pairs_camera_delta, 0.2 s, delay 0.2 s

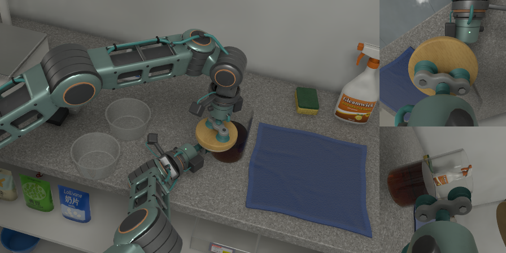R 47 37 1272, 72 -45 53, 8 -70 -71, 40. L 65 10 1156, -8 70 71, -49 -65 58, 0. Camera 1981, 8 -70 -71

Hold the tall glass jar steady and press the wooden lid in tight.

R: position x=+29 y=-18 z=+20 rotation rx=+0.0 ry=-0.3 rz=-0.4 grip=-40 | L: position x=+0 y=+0 z=-1
